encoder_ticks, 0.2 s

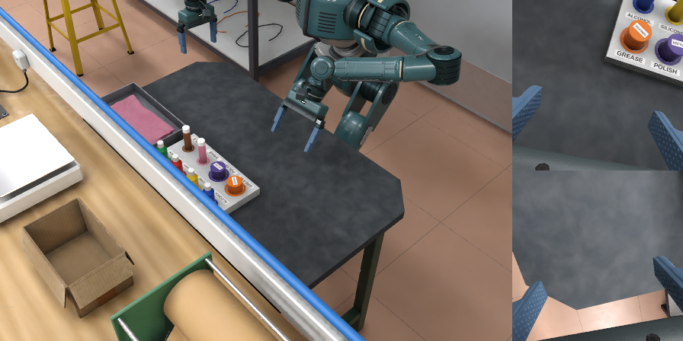R joints 115 60 -105 117 -77 84 -35, 411 -235 165, 8 9 -99, 100 0 8, 110. L joints 118 67 -118 124 -114 67 68, 484 288 146, 56 5 -82, 9 -100 0, 110. Torso joints 322. Base. Camera 1327 1141 1212, -45 -54 -71, -76 65 -1
3352,2734,857,3379,1170,3003,1649,110,3394,2809,705,3460,751,2806,2824,110,322,0,0,2048

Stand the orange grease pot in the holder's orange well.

done
